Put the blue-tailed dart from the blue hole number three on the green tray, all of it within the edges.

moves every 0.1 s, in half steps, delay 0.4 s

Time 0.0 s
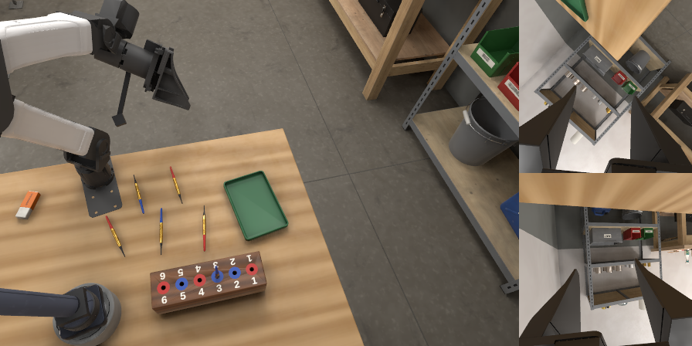C557 R548641244576545547442515580075 L467642384590544496479549584075

hold
L504500492501504502500
L511500475504512505500
L520500458508522509500
L524498441511532514500
L527494432516538516500
L526492424517540514500
L525492417519542513500
L524494413520542512500
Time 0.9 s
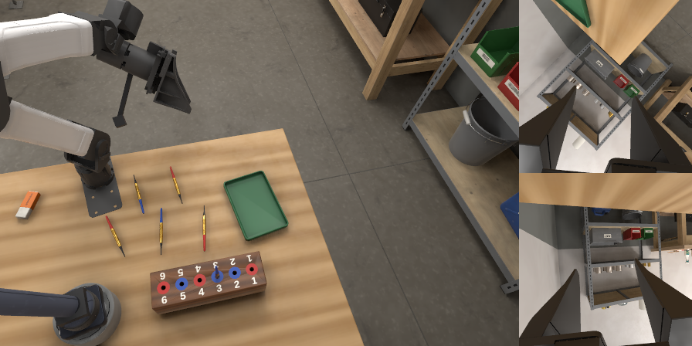C557 R548641244576545547442515580075 L469642380588546492483548586075

L524494410520542509500
L523494408521540506500
L523492408521540503500
L526490406523540502500
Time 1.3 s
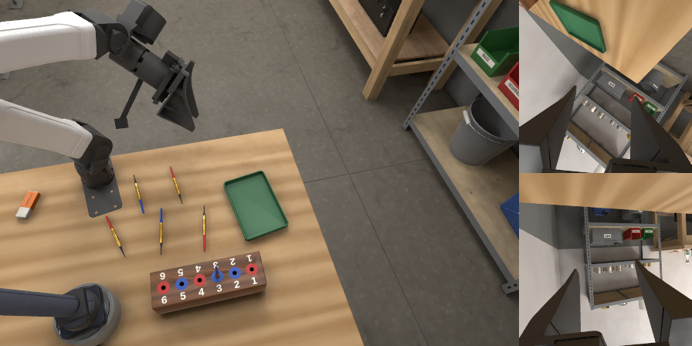C557 R548641244576545547442515580075 L473641368581555477499540592075

L525488404522542498500
L521486400522542495500
L518488399521542493500
L517488401519540492500
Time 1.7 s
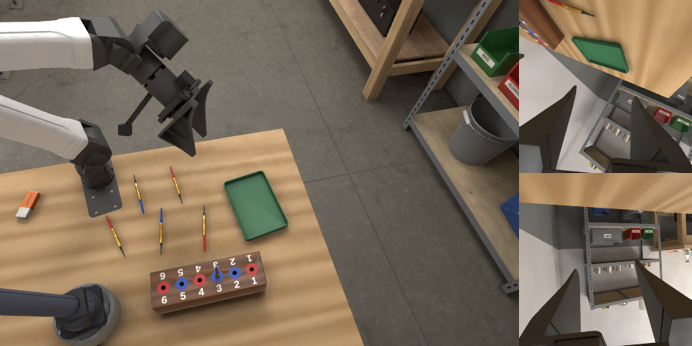C557 R548641244576545547442515580075 L478641352571562465520530593075

L515490402517540489500
L514490403514540486500
L511492403511540485500
L508492400510538484500
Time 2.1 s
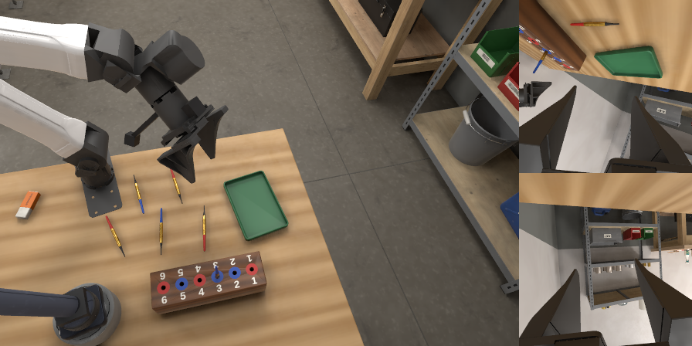C557 R548641244576545547442515580075 L482639336562566457543517589075

L502496402507530486500
L497502412504518492500
L494506427
L493506444
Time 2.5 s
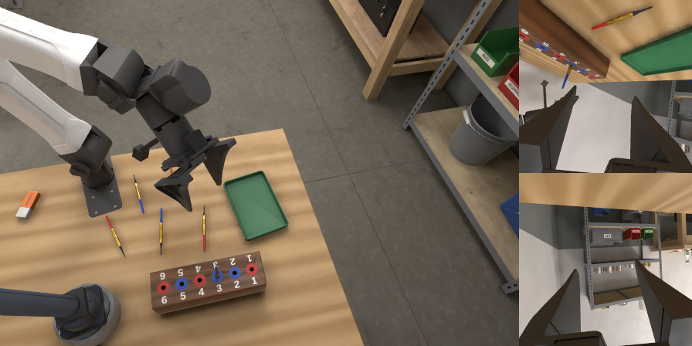C557 R548641244576545547442515580075 L484638319556566449563506577075

L494502461
hold
hold
hold
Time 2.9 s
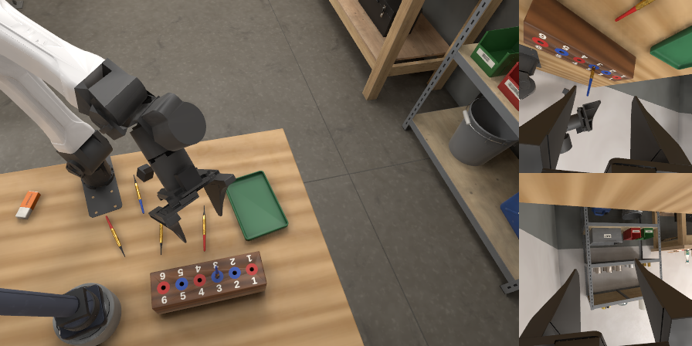C557 R548641244576545547442515580075 L484638304552565444573500568075

L505500493499500498494
L510510484
L518522472499500496474
L527538460498500494500
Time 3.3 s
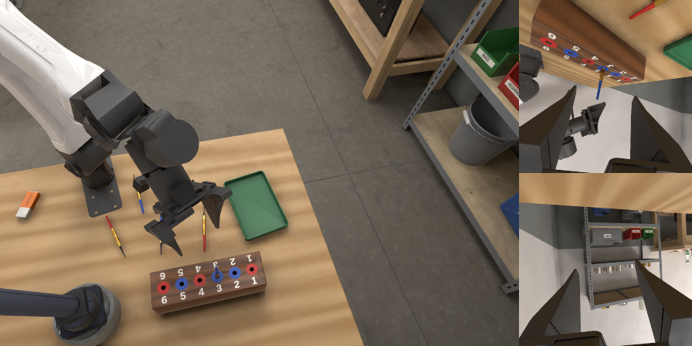C557 R548641244576545547442515580075 L483638300552565444573500568075

L533548455496500493491
L530548457498500494500
L525540467499500496500
L518530475
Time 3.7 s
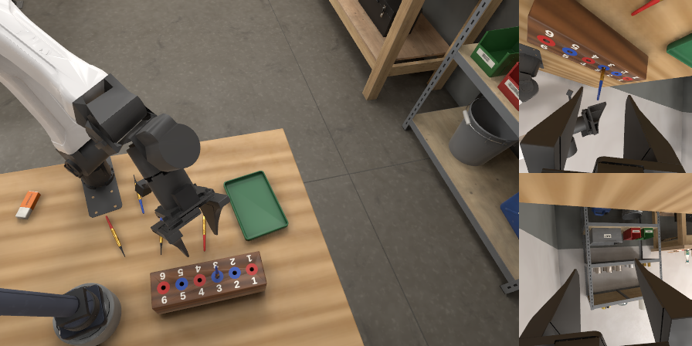C557 R548641244576545547442515580075 L485640297553563443574499568047

L512524483
L505518491
hold
hold
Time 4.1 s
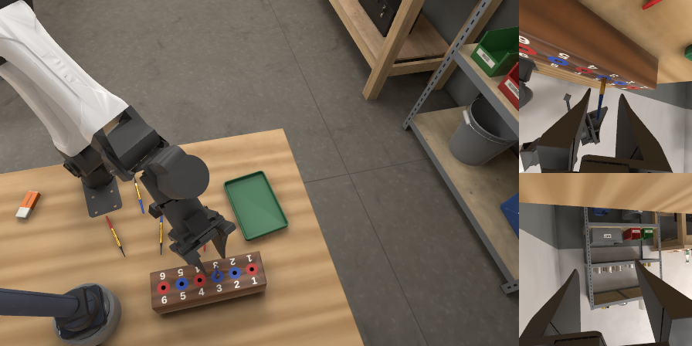C557 R548641244576545547442515580075 L490647291555561442574498568039

hold
L499504496500500500484
L496504493500500500468
hold
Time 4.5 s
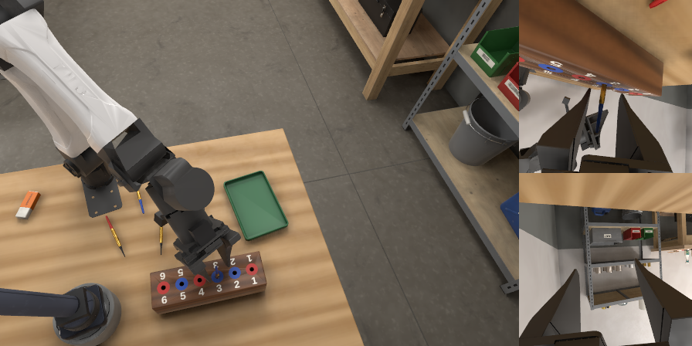C557 R548641244576545547442515580075 L492649288555560442574497568039

hold
hold
L499502498
L499494498500500500497
L499482498
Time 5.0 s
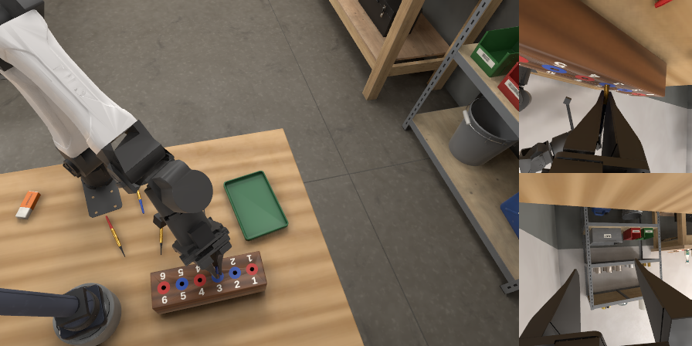C557 R548641244576545547442515580075 L491649288555560442574497567006

L497464500
L498448501500500500507
L500438500
L499436498
L499440496
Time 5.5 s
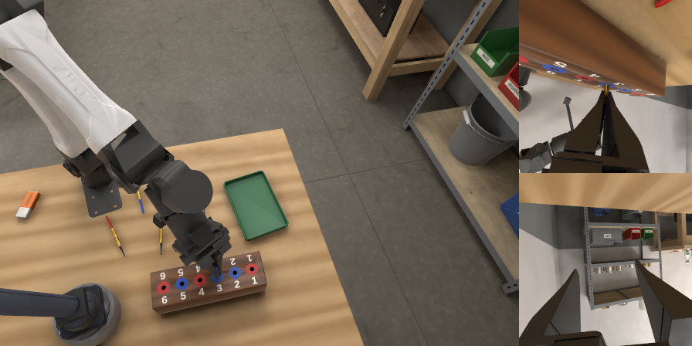C557 R548641244576545547442515580075 L491649288555560442574497567005

L500450497
L500466497
hold
hold
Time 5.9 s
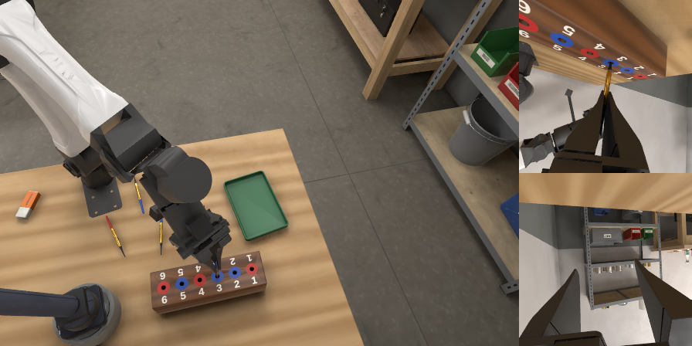C557 R548641244576545547442515580075 L491639288555561442574498567006

hold
L501486502494490505500
L501482504490480513500
L500480510485468523500
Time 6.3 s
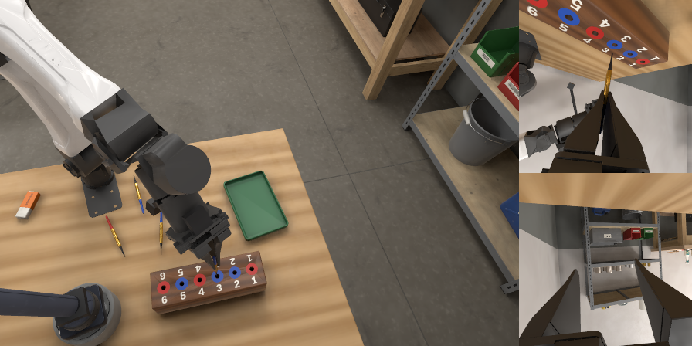C557 R548641244576545547442515580075 L491635288554561442574498567006

L505480519480458529500
L509484529476448538500
L512486537473442543500
L516492544473440546500
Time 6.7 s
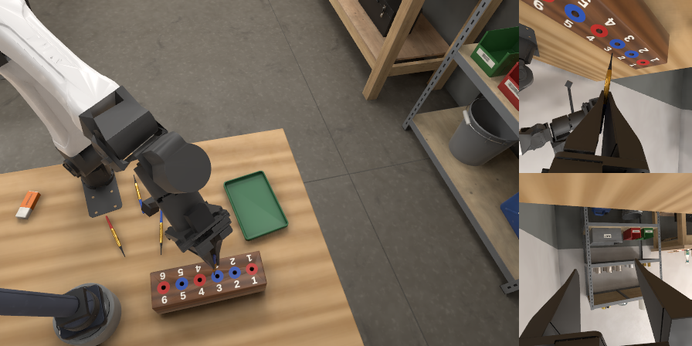C557 R548641244576545547442515580075 L491633288555562444569503572006

L519498549473438546500
L519504554473438546500
L517510556471438547500
L520514559471438547500
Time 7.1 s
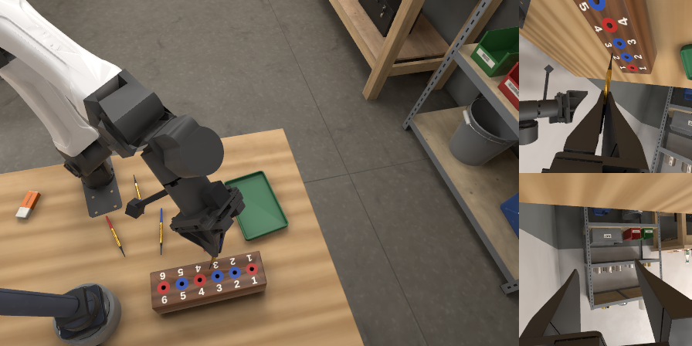C557 R548641244576545547442515580075 L492631293556567452542527587006

L521518560471438547500
L521520560471438547500
L518524563471438547500
L518528563471440547500
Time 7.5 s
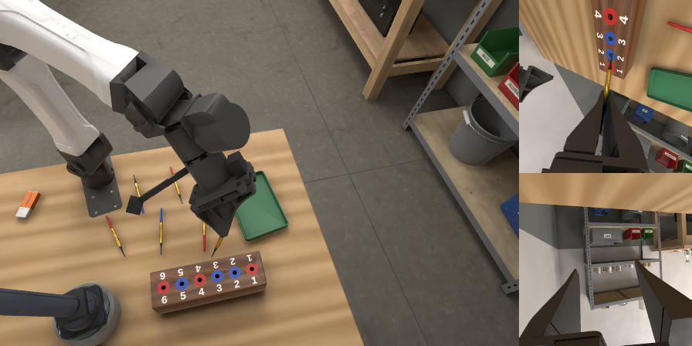C557 R548641244576545547442515580075 L495633304552576461493549587006

L518532563474440547500
L519534564473438546500
L519536564471438547500
L518536563471438547500
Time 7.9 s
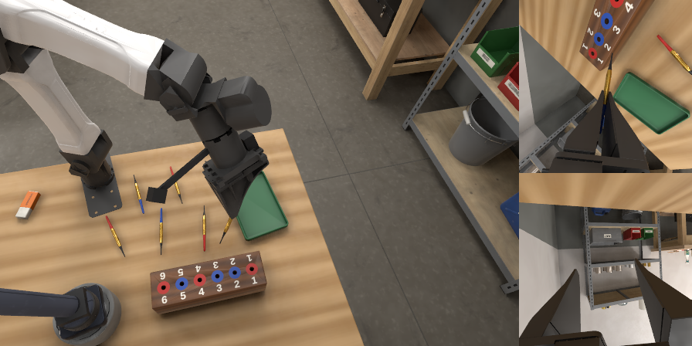C557 R548641244576545547442515580075 L498638314543583465450554568006

L517536558471438547500
L515538555471438547500
L514538551471440547500
L514536545474444544500
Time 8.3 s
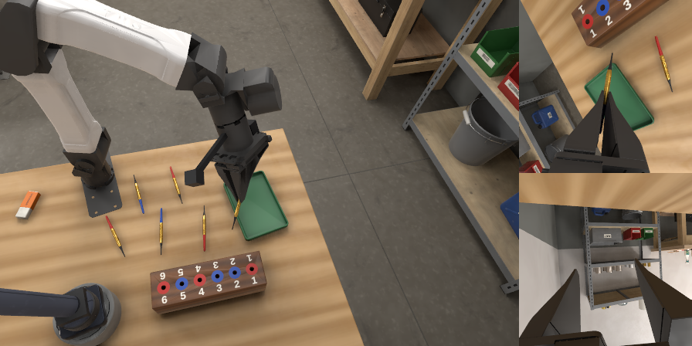C557 R548641244576545547442515580075 L500643324533588465421546540006

L513532538476450540500
L511526530480458532500
L508520522485464526500
L507514515488474517500
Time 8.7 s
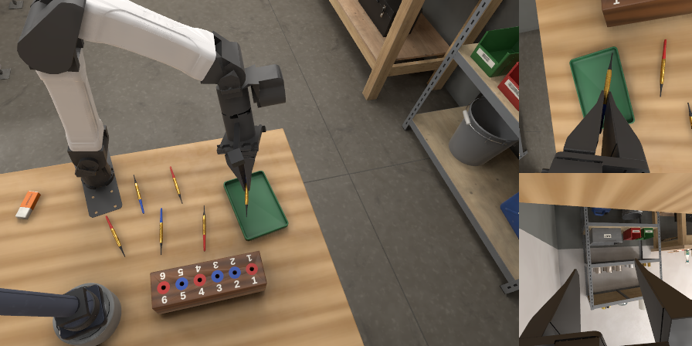C557 R548641244576545547442515580075 L503651334521589460402522498006

L505508509490482513500
L501506504
L498502501497494505500
L500500500
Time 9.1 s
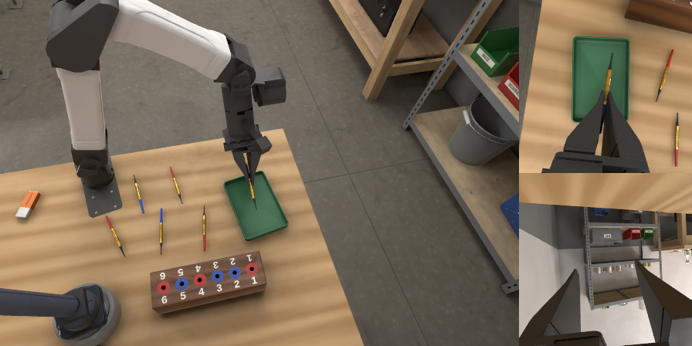C557 R548641244576545547442515580075 L504655339516588455403505475006

hold
L500502500
L504508492
L509516485497500500500
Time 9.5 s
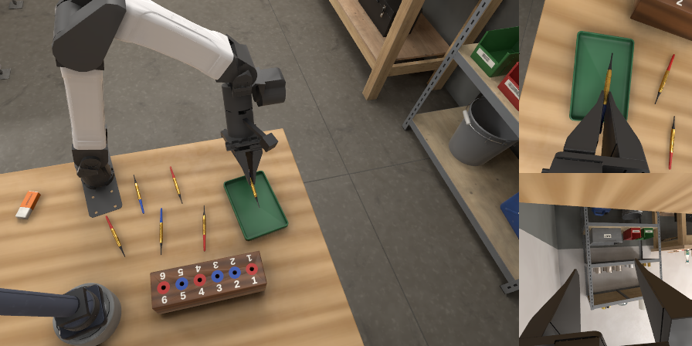C557 R548641244576545547442515580075 L504655339515588454404501471006

L512530480497502497500
L512542477497506497500
L508546481497506497500
L507544486
L504536492
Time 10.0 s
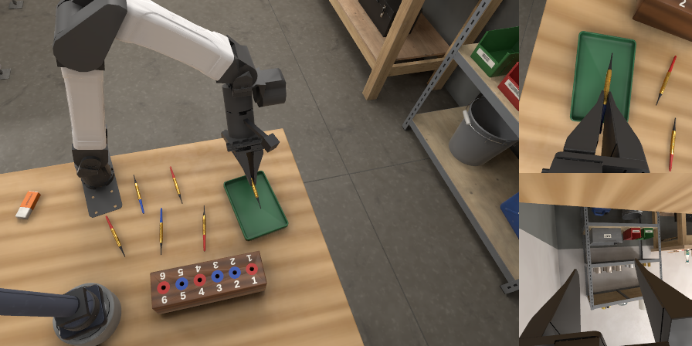C557 R548641244576545547442515580075 L506657338515587454404501471006

L501530494
L499520496
L499514496
L499510496
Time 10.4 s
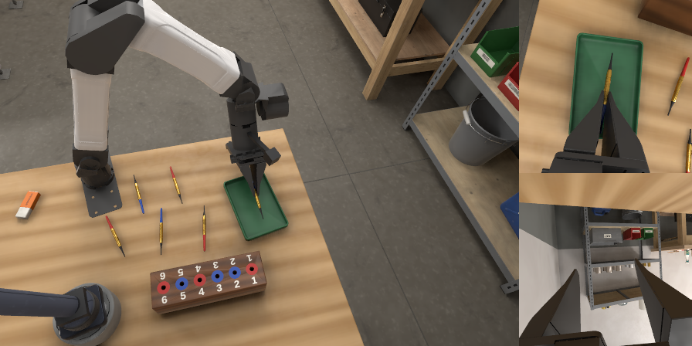C557 R548641244576545547442515580075 L507663335516587453404503473006

hold
hold
L496504495498500501510
L496504495498500501508
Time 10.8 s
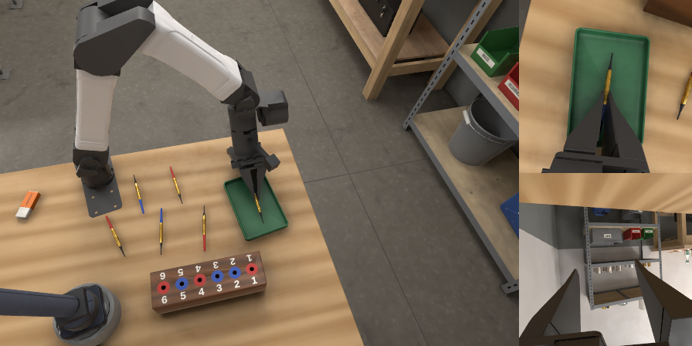C557 R548641244576545547442515580075 L508667335516587453404503473006

hold
L499502496
L499500496
L497490497
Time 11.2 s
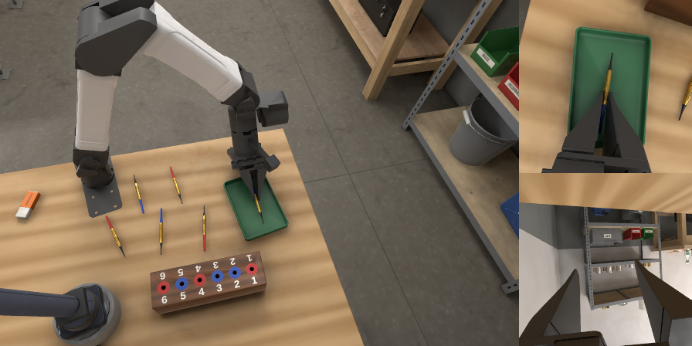C557 R548641244576545547442515580075 L508667335516587453404503473016

L496476498500500500509
L496450498507496496500
L497426500519492492538
L495418504530488486500
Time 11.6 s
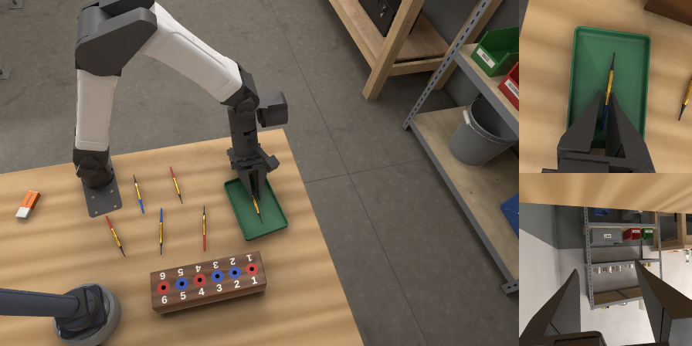C557 R548641244576545547442515580075 L507668335516587453404503473014

L488422507537486485530
L478436508533488486500
L472448507526490491500
L478468505
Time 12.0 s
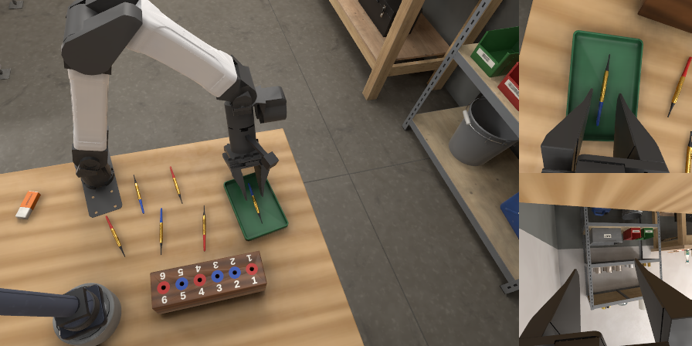C557 R548641244576545547442515580075 L506660335518589458404506471055

hold
hold
hold
hold
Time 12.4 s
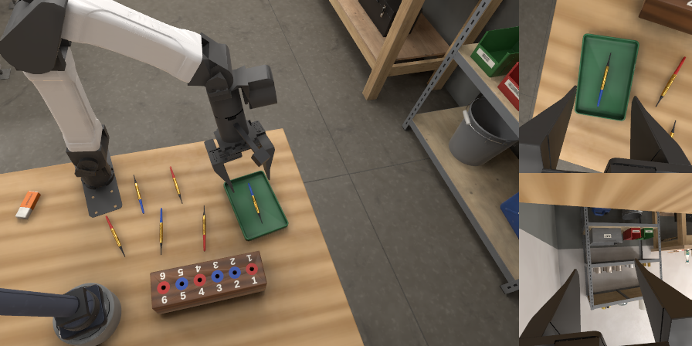C557 R548641244576545547442515580075 L504649336527593475407518467074

hold
hold
hold
hold
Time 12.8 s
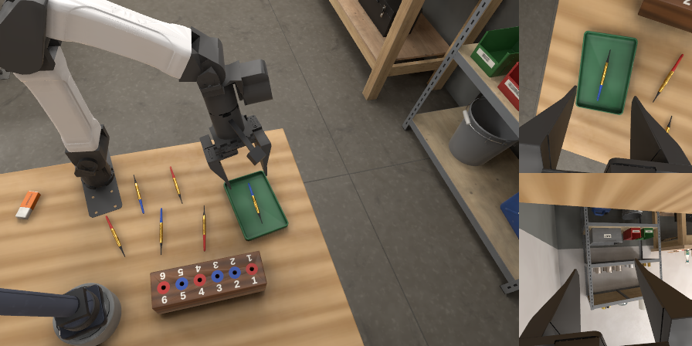C557 R548641244576545547442515580075 L503647336528593478408520467074

hold
hold
hold
hold
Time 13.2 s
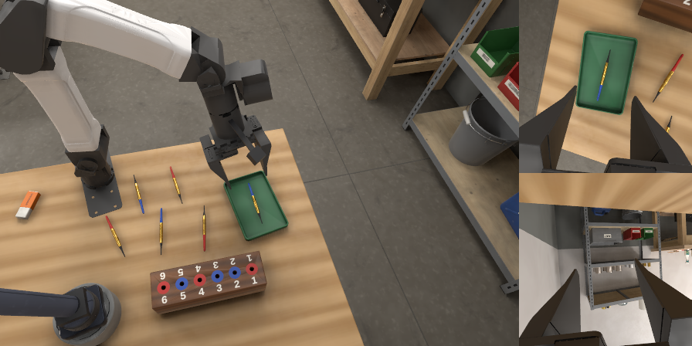C557 R548641244576545547442515580075 L503647336528593478408520467074

hold
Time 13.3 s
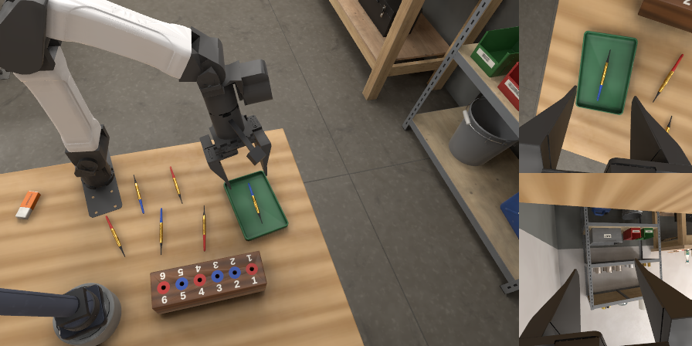C557 R548641244576545547442515580075 L503647336528593478408520467074

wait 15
L494500499
done
